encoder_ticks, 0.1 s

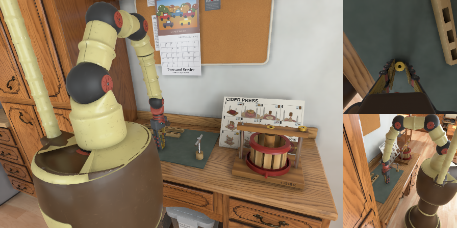R joints -17 40 46 80 1 14 -62, 524 150 33, -1 0 -100, 97 -22 -1, 30. Torso joints 415. Base. Camera -343 -541 699, 76 52 -39, 53 -84 -9
1859,2502,2567,2961,2063,2211,1346,30,415,0,0,2048

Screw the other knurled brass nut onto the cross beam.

1860,2480,2566,2976,2061,2218,1346,20,415,0,0,2048
